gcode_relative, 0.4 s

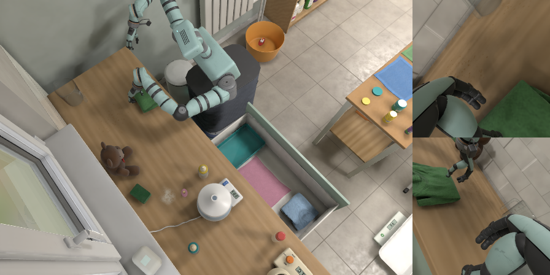R 417 -313 409, 0 0 -100, 92 40 0, 36, tips 13 15 104, 17 64 105, 3 64 106. L 567 -59 313, -21 1 -98, -98 4 21, 46, tips 13 -10 104, 18 -68 105, 3 -69 105. Base. Camera 732 912 1883, -20 -32 -93, -82 57 -1

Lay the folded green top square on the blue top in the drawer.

T1 G91 G1 X0.0 Y0.0 Z0.0 A0.0 B0.0 C0.0 S36.0
T2 G91 G1 X1.4 Y0.1 Z-21.6 A0.0 B0.0 C0.0 S46.2
